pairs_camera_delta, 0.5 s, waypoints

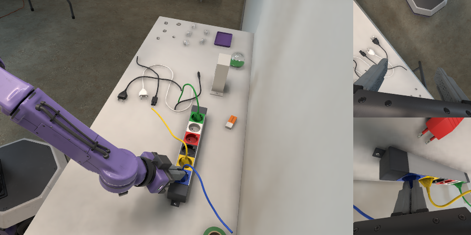R 4 153 731, 61 19 77, -52 -64 57, 6. L -326 -433 865, -6 67 74, -52 -65 55, 94. Camera 709, 6 -67 -74

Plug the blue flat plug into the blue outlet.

R: position x=+0 y=+0 z=-1 grip=+16 | L: position x=+0 y=+0 z=+0
